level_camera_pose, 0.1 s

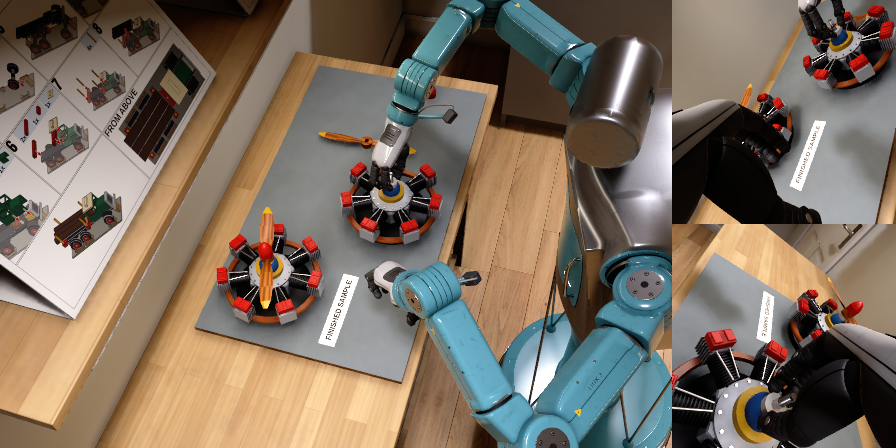R 24 1290 1050, 2 100 -1, -66 1 -75, 20, tips 15 27 125, 22 61 126, 4 62 125. L 19 1212 707, 0 100 -1, 60 -1 -80, 63, tips 15 -8 124, 21 -86 125, 4 -86 126. Base. Camera 1427, -6 81 59, 100 7 0
R506822513502600499434501425020t500500500i500500500m500500500 L505803427500600499560499420063t500500500i500500500m500500500 B500500500

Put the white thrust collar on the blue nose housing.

R506822513502600499434501425024t500497500i500503500m500502500
